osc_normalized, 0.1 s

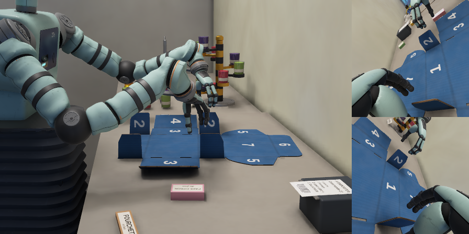R 569 -149 111, 12 3 -99, 54 83 9, 58, tips 13 3 106, 18 73 105, 3 75 105. L 603 150 111, 2 -7 -100, -54 84 -7, 57, tips 13 -4 105, 18 -72 106, 3 -75 105. Base. Camera 561 -1439 464, -4 97 -25, 100 4 -2

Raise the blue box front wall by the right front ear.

[-0.082, 0.007, -0.003, -0.021, -0.036, 0.067, -0.12, 0.001, 0.016, -0.001, 0.000, -0.020, 0.000, 0.000, -0.020, -0.002, -0.007, -0.007, -0.006, 0.007, 0.011, -0.068, 0.08, 0.000, -0.024, 0.000, 0.000, 0.020, 0.000, 0.000, 0.022, 0.000, 0.000, 0.000, 0.000]
